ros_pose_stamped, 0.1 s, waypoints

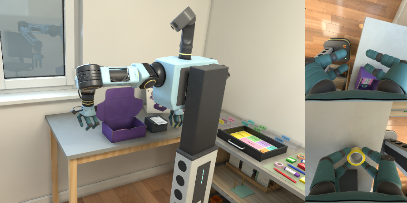R 295 -274 815, 0 0 -100, -99 17 0, 23, tips 19 -19 130, 19 21 130, -19 18 130, -19 -18 130. L 322 382 931, 0 0 -100, 100 1 0, 36, tips 19 26 110, 19 -26 110, -19 -26 110, -19 26 111. Base. Camera -811 1006 1542, 69 -65 -32, -66 -74 9
right_pose: {position: {x: 0.2950, y: -0.2740, z: 0.8147}, orientation: {x: -0.644, y: 0.765, z: 0.001, w: 0.002}}
right_gripper: {position: 0.0233}
right_thumb: {thumb_x: 0.0188, thumb_y: -0.0190, thumb_z: 0.1299}
right_index: {index_x: 0.0186, index_y: 0.0205, index_z: 0.1302}
right_middle: {middle_x: -0.0186, middle_y: 0.0179, middle_z: 0.1300}
right_ring: {ring_x: -0.0186, ring_y: -0.0179, ring_z: 0.1302}
left_pose: {position: {x: 0.3217, y: 0.3821, z: 0.9307}, orientation: {x: 0.704, y: 0.710, z: 0.001, w: 0.000}}
left_gripper: {position: 0.0360}
left_thumb: {thumb_x: 0.0187, thumb_y: 0.0262, thumb_z: 0.1105}
left_index: {index_x: 0.0186, index_y: -0.0261, index_z: 0.1104}
left_middle: {middle_x: -0.0186, middle_y: -0.0259, middle_z: 0.1102}
left_ring: {ring_x: -0.0186, ring_y: 0.0264, ring_z: 0.1107}
base: {forward: 0.0000, left: 0.0000, turn_left: 0.000}

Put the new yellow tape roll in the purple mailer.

right_pose: {position: {x: 0.3028, y: -0.2644, z: 0.8586}, orientation: {x: -0.645, y: 0.764, z: 0.002, w: -0.001}}
right_gripper: {position: 0.0086}
right_thumb: {thumb_x: 0.0183, thumb_y: -0.0068, thumb_z: 0.1256}
right_index: {index_x: 0.0186, index_y: 0.0002, index_z: 0.1227}
right_middle: {middle_x: -0.0186, middle_y: -0.0014, middle_z: 0.1218}
right_ring: {ring_x: -0.0186, ring_y: 0.0007, ring_z: 0.1228}
left_pose: {position: {x: 0.3215, y: 0.3821, z: 0.9307}, orientation: {x: 0.703, y: 0.712, z: 0.002, w: -0.001}}
left_gripper: {position: 0.0357}
left_thumb: {thumb_x: 0.0187, thumb_y: 0.0264, thumb_z: 0.1105}
left_index: {index_x: 0.0186, index_y: -0.0258, index_z: 0.1105}
left_middle: {middle_x: -0.0186, middle_y: -0.0264, middle_z: 0.1103}
left_ring: {ring_x: -0.0186, ring_y: 0.0266, ring_z: 0.1108}
base: {forward: -0.0003, left: -0.0005, turn_left: 0.000}
